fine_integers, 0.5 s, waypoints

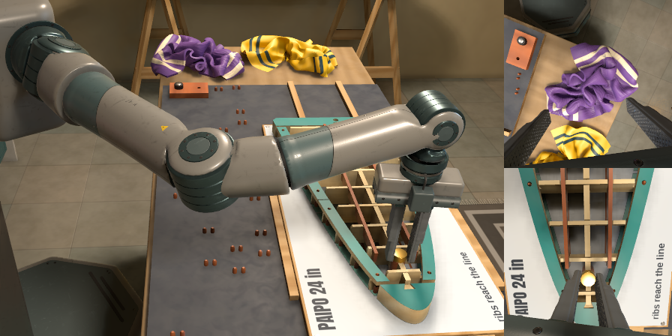R 424 -832 958, 0 0 -100, 77 -64 0, 24. L 639 172 1105, 0 0 -100, 0 100 0, 128. Base. Camera -234 -1266 1620, 50 66 -56, 81 -58 4
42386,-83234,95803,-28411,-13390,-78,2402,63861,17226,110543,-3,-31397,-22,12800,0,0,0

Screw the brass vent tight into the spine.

42399,-83220,95769,-31355,-1909,-57,0,63872,17355,110521,-2,-31406,-4,12800,1,-4,-5
